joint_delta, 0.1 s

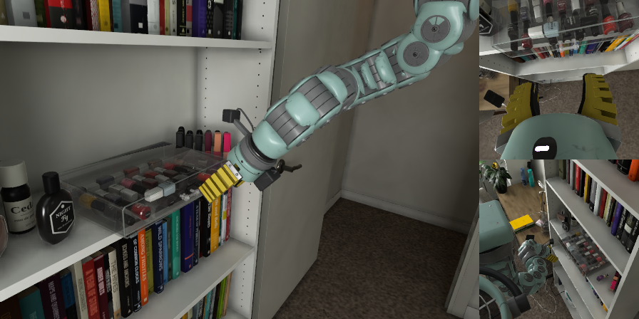R joints -78 -3 29 28 18 -32 92, 525 220 90, 64 4 -77, 4 -100 -1, 63. Torso joints 974. Camera 195 682 348, 51 -79 -34, -83 -55 6

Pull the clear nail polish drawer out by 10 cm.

R492481504498447513540499
